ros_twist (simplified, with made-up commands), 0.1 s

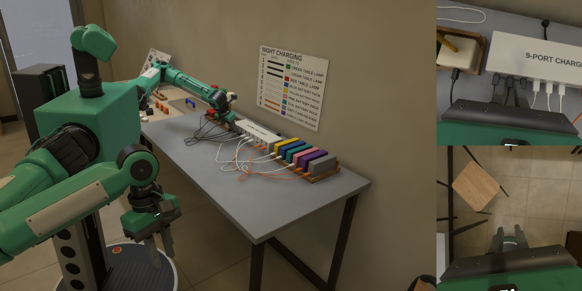R 427 -485 217, 21 -14 -97, -57 -82 0, 25. L 488 562 56, 38 33 -86, 64 -76 0, 22. Base. Camera 604 -952 723, -12 88 -45, 99 13 1

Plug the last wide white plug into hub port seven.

right_twist: {linear: {x: 0.000, y: 0.000, z: 0.000}, angular: {x: 0.00, y: 0.00, z: 0.00}}
right_gripper: {position: 0.025}
left_twist: {linear: {x: -0.073, y: 0.011, z: 0.092}, angular: {x: -0.01, y: 0.05, z: -0.17}}
left_gripper: {position: 0.022}
cmd_vel: {linear: {x: 0.000, y: 0.000}, angular: {z: 0.00}}
